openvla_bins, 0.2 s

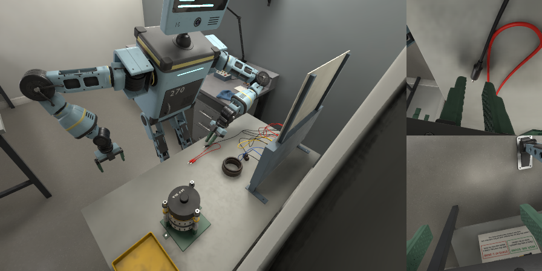R -504 159 1036, -8 73 67, 71 -43 55, 110. L 32 38 1136, -54 79 28, 55 58 -60, 22. Base. Camera 1563, 9 -75 -66

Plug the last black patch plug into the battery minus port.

128 128 128 128 128 128 255 128 135 133 128 129 129 50 128 128 128
